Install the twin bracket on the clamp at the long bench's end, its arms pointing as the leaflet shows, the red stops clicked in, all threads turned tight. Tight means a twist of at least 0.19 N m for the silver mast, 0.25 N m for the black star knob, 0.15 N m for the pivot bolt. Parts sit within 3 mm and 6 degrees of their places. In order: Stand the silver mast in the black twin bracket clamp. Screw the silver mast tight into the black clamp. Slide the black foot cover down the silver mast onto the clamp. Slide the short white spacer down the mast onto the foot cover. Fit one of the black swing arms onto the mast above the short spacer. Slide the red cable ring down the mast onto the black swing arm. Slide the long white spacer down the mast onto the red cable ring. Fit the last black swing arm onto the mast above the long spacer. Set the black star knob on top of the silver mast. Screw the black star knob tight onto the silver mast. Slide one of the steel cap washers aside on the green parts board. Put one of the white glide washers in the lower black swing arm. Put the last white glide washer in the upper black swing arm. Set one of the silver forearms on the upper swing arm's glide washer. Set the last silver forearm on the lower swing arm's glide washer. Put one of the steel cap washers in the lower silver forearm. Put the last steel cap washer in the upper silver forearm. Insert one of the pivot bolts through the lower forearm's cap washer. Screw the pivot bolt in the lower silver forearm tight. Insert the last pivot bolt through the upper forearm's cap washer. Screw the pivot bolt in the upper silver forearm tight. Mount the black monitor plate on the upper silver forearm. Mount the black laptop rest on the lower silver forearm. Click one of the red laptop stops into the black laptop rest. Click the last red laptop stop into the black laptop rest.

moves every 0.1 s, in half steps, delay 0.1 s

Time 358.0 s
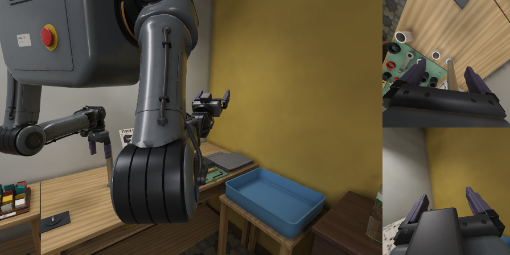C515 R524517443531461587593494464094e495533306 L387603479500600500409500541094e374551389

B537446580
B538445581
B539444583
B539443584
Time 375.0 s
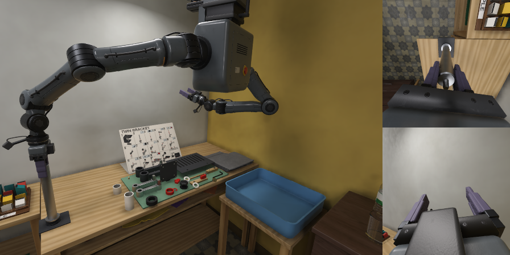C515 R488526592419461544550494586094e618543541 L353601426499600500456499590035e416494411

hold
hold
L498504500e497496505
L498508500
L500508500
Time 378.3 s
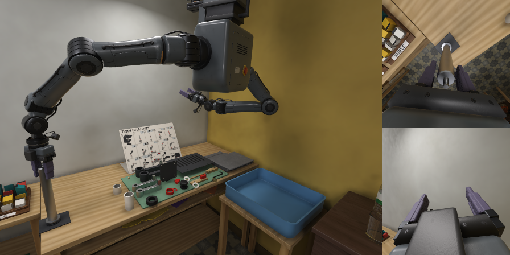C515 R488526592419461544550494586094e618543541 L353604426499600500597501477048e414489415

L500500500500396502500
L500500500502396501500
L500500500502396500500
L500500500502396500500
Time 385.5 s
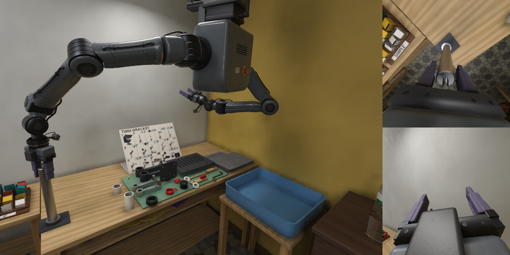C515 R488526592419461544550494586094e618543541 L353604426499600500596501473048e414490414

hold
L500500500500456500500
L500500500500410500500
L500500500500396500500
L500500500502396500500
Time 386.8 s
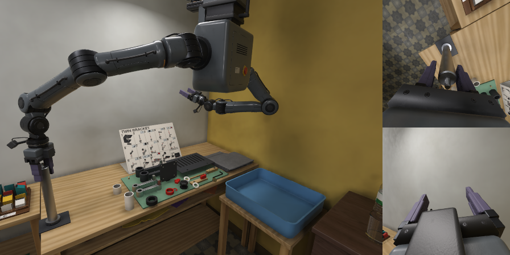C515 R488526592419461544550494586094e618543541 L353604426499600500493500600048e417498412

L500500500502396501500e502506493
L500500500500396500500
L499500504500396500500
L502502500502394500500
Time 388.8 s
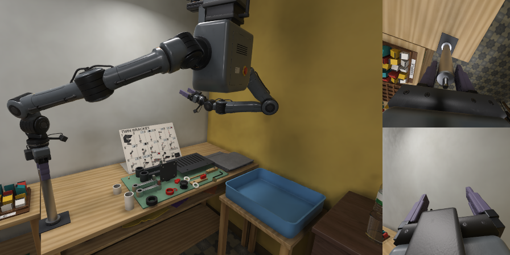C515 R488526592419461544550494586094e618543541 L353604427499600500581501442035e421511412

hold
hold
L502500500500500500500
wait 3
L502500500500544500500
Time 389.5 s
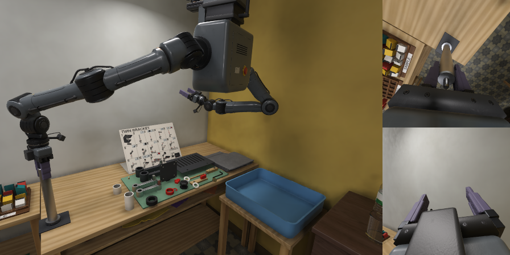C515 R488526592419461544550494586094e618543541 L353604427499600499583501445034e421511412

L502500500500588500500
L502500500500606500500
L501500498498608500500
L501500498498606500500e495482495
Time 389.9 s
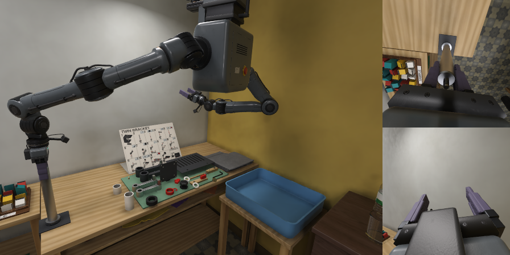C515 R488526592419461544550494586094e618543541 L353604427499600500536501407034e420509412

L501500498498606500500
L501500498498606500500
L501500498496606501500
L501500496496608501500
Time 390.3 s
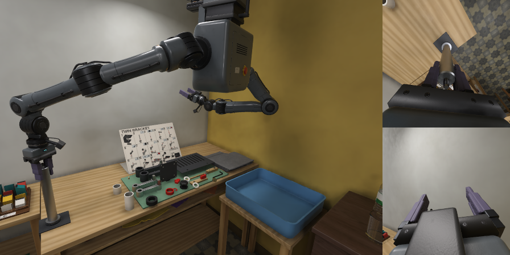C515 R488526592419461544550494586094e618543541 L353604427499600501468500405034e419507412

L501500496496608501500
L501500496496606501500
L501500496497606503500
L501500496497606503500
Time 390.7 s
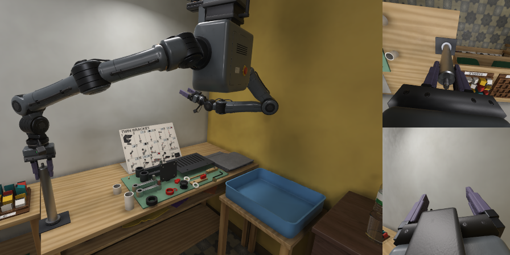C515 R488526592419461544550494586094e618543541 L353604427500600501406500466034e418504412

L501500496497608503500
L499500494497608503500
L499500494497606503500e499480494
L499500494497606505500
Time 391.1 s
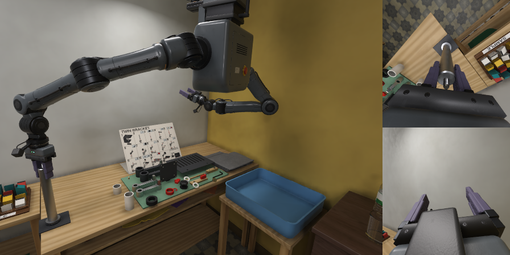C515 R488526592419461544550494586094e618543541 L353604427500600501406500534034e418503413

L499500496497606505500
L499500496499606504500
L499500496499608502500
L499500496499608502500
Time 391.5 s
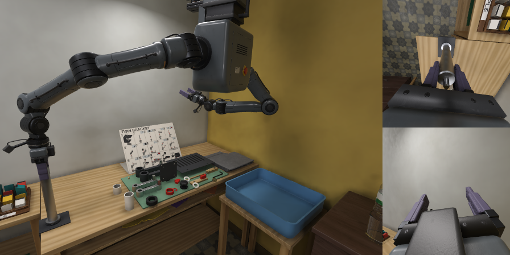C515 R488526592419461544550494586094e618543541 L353604427500600500458500591034e417499413

L499500496499606502500
L497500497499606502500
L497500497499606502500
L498500499499606502500
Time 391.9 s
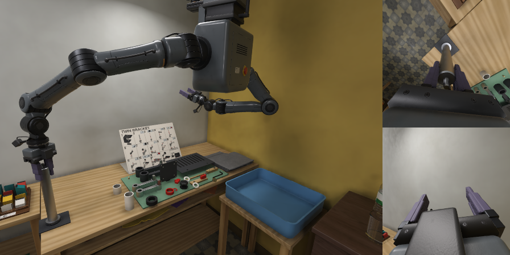C515 R488526592419461544550494586094e618543541 L353604427500600500537500593034e416497413

L500500498499604502500
L500500498499604502500e496478499
L500500498499606502513
L500500498499604502500
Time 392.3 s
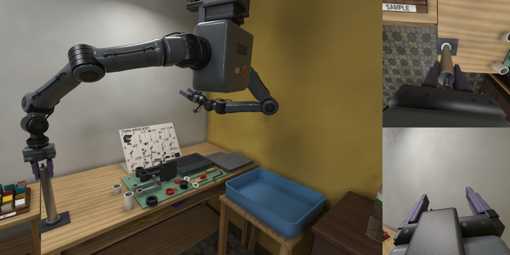C515 R488526592419461544550494586094e618543541 L353604427500600500596500529034e414492414

L500500498499596502500
L500500498500560502500
L499500502500522502500
hold
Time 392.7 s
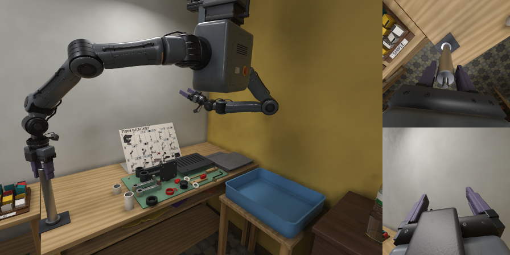C515 R488526592419461544550494586094e618543541 L353604426499600500596501473047e414490414

hold
hold
hold
L500500500500456500500
L500500500502412500500
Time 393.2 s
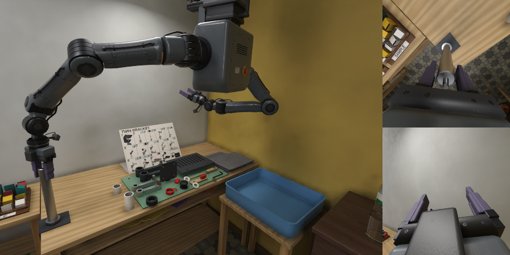C515 R488526592419461544550494586094e618543541 L353604427499600500596501473047e414490414

L500500498502396500500
L502500500500396500500
L500500500500396500500
L500500500502396500500
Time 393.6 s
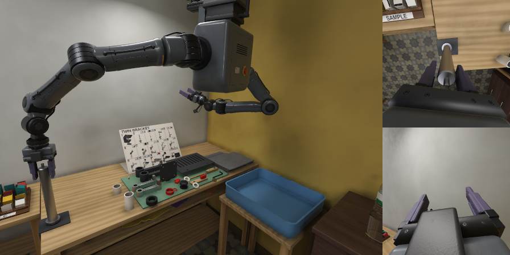C515 R488526592419461544550494586094e618543541 L353604426499600500590501544047e415494413

L500500500502396500500
L500500498500394500500
L500500500500396500500
L500500500502396501500
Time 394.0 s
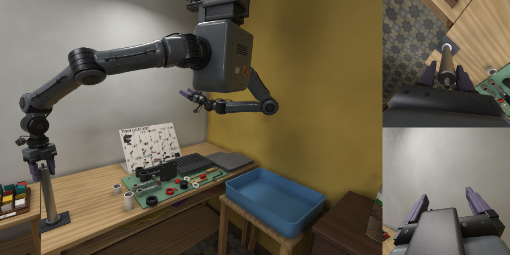C515 R488526592419461544550494586094e618543541 L353604426499600500531500595047e416497412

L500500500502396501500
L500500500502396500500e502506500
L500500502502396500500
L500500502500396500500
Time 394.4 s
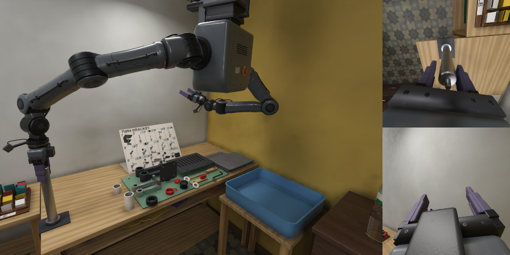C515 R488526592419461544550494586094e618543541 L353604426499600501446499584047e417500411

L500502500500396500500
L500502502502396500500
L500500500502396500500
L500500498502396500500
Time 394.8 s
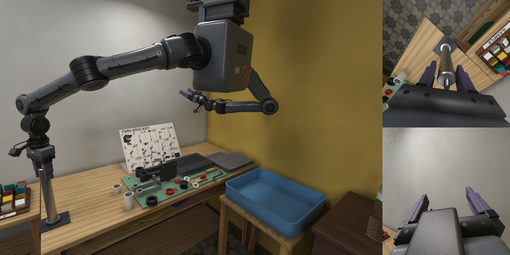C515 R488526592419461544550494586094e618543541 L353605427499600500405499530047e418502411

L500500500502394500500
L500500500500394500500
L500500500500396500500
L500500500502396500500
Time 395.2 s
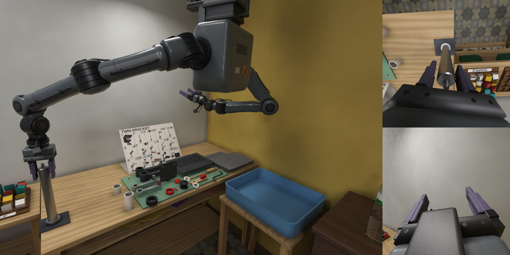C515 R488526592419461544550494586094e618543541 L353604426498600500412499452047e419505411

L500500500502396500500
L500500500502396500500
L500500500502396500500e502504500
L500500500500396500500
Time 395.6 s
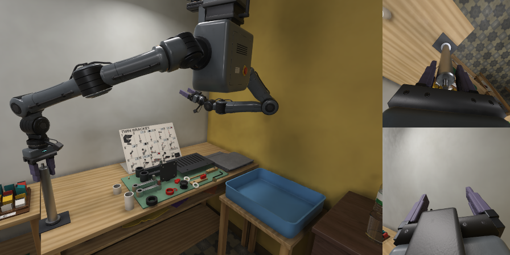C515 R488526592419461544550494586094e618543541 L353605426499600500482500402047e420508411

L498498500500396500500
L500500500502396500460
L502500500502396500460
L500500500500402500460
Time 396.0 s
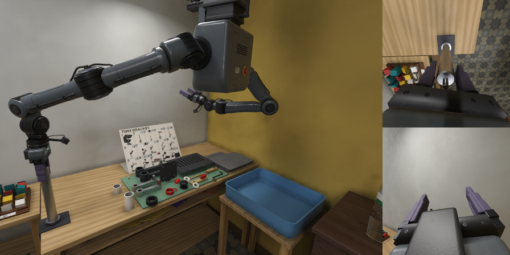C515 R488526592419461544550494586094e618543541 L353604426499600500549500413047e420510412

L500500500500440500500
L500502500500480500500
L501500498500498500465
hold
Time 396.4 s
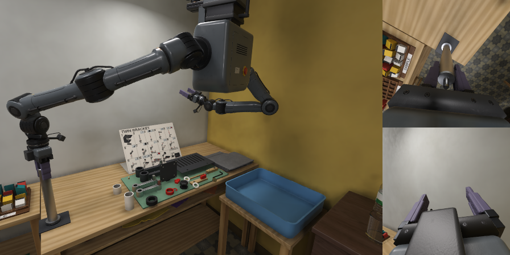C515 R488526592419461544550494586094e618543541 L353604427499600500583500445034e421511413

hold
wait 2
L501500498500546500500
L501500498498590500500
L501500498498608500500
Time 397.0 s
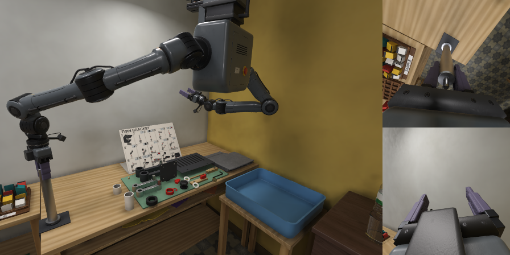C515 R488526592419461544550494586094e618543541 L353604427499600500575500434034e421511412

L501500498498610500500
L501500498498610500500
L501500498498610500500
L501500498499610502500e496482491
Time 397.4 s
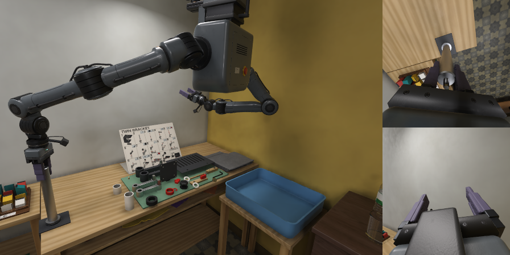C515 R488526592419461544550494586094e618543541 L353604427499600500494500400034e420508412

L501500498499610502500
L501502496497610503500
L501502496497608503500
L501502496497610503500
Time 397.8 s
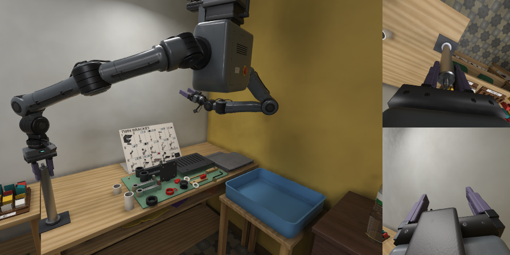C515 R488526592419461544550494586094e618543541 L353604427499600501423500436034e419505412

L501502496497610503500
L501502496497610503500
L501502496497610503500
L499502496497610503500
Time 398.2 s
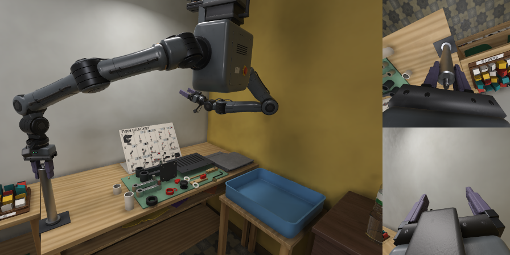C515 R488526592419461544550494586094e618543541 L353605427500600501400500502034e418504412

L499502496497610503500
L499502496497610505500
L499502496499608504500e498480490
L499500496499608502500
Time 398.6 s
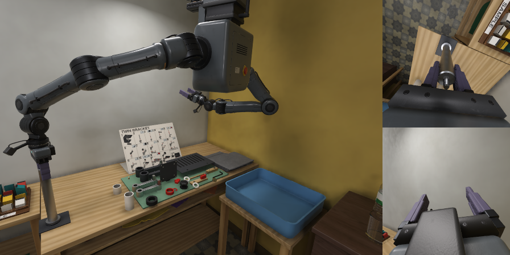C515 R488526592419461544550494586094e618543541 L353605427500600500441500581034e417500413

L499500496499604502500
L499500496499584502500
L499500496499562502500
L499500496499550502500
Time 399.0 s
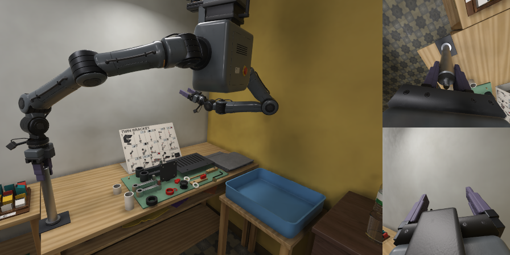C515 R488526592419461544550494586094e618543541 L353605427500600500501500600034e416498413

L499500496499548502500
L499500496499550502500
L500500498499550502500
L500500498499548502500
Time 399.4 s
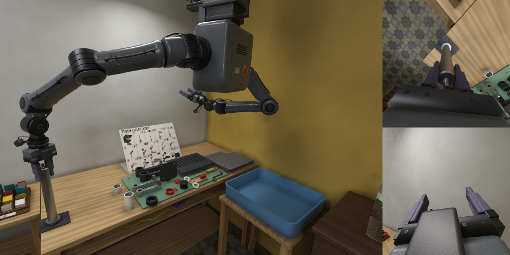C515 R488526592419461544550494586094e618543541 L353605427500600500543500590034e416496413

L500500498499548502500
L500500498499548502500
L500500498499548502500
L500500498499550502500
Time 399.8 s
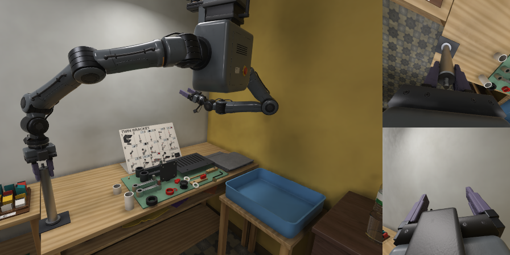C515 R488526592419461544550494586094e618543541 L353605427500600500569500572034e415496414

L500500498499550502500
L500500498499548502500
L500500498499544502500
L500500498499528502500
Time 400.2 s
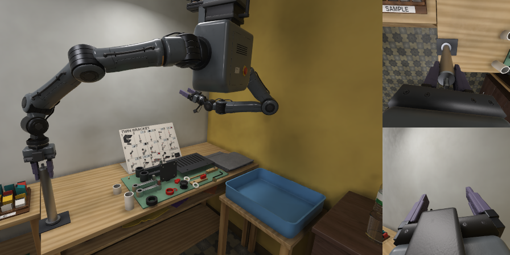C515 R488526592419461544550494586094e618543541 L353605427500600500591500542034e415494414

hold
hold
L500500498500522502500
L500500498499540502500
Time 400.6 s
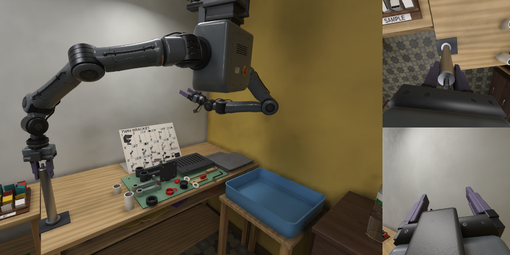C515 R488526592419461544550494586094e618543541 L353605427500600500596500529034e415494414

L500500498499546502500
L500500498500548502500
L500500498499548502500
L500500500499546502500
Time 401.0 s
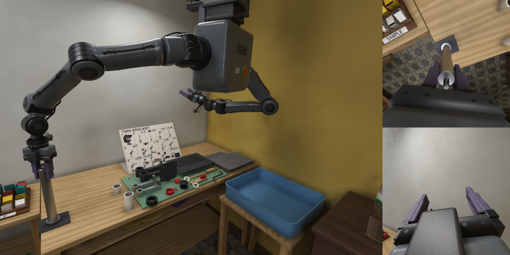C515 R488526592419461544550494586094e618543541 L353605426500600500600500500035e414493414

L500500500499530502500
hold
hold
L500500500500502502514
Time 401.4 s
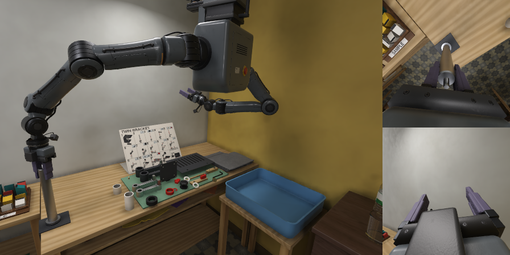C515 R488526592419461544550494586094e618543541 L353605426500600500598500479034e414492415

hold
hold
hold
hold
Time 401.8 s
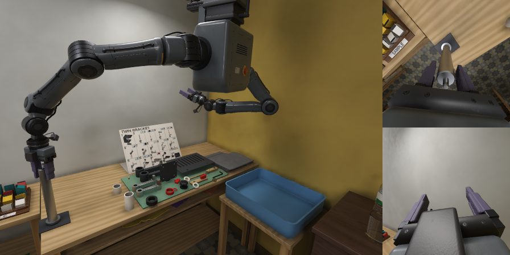C515 R488526592419461544550494586094e618543541 L353605426499600500598501478048e414492415

hold
L500500500500494500500
L500500500500458500500
L500500500500418500500
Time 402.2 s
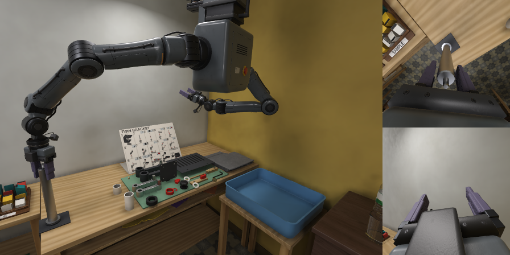C515 R488526592419461544550494586094e618543541 L353605426499600500599501484048e414491414

L500500500502400500500e503506497
L500500500502398501500
L500500500500398500500
L500500500500398500500
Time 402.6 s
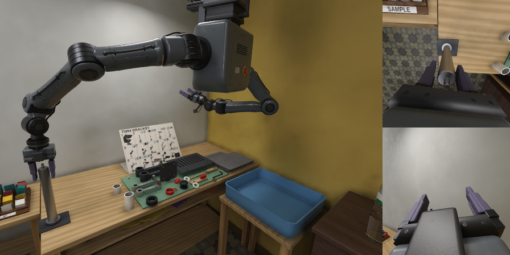C515 R488526592419461544550494586094e618543541 L353605426499600500583501555048e415493413

L500500502502398500500
L500500498502398500500
L500500498500398500500
L500500500500398500500
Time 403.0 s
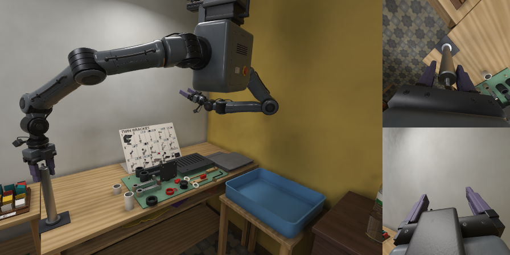C515 R488527592419461544550494586094e618543541 L353605426499600500521500598048e416497413

L500500500500398500500
L500500500502398501460
L500500502502398501460
L500500500500406500460
